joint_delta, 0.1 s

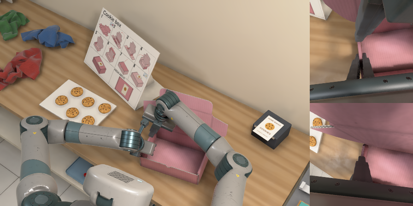R joints 70 2 -71 71 -113 81 -115, 680 143 90, 11 30 -95, -2 -95 -31, 0. L joints 69 38 -89 117 40 -81 80, 628 150 46, 51 -2 -86, -5 -100 0, 9. Torso joints 768. Base. Camera -402 -285 1581, 62 24 -75, 34 -94 -2

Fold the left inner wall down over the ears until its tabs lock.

R484493491475491483484501 L485496492481489516497497 T497 B500500500
